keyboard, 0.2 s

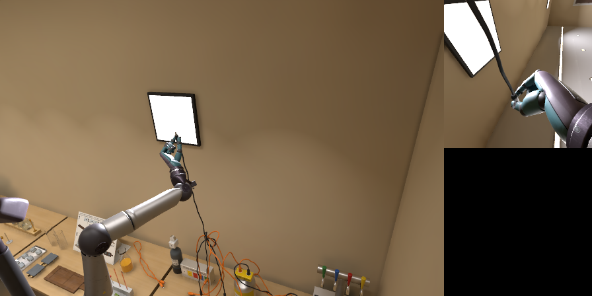R -235 477 1091, 31 -77 56, -87 1 50, 2, tips 14 35 125, 16 59 126, 7 45 63, -10 44 55, -22 42 50. Base. Camera 2353, -3 44 90, 100 8 0

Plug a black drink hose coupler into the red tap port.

> d1 r5 s1 x2
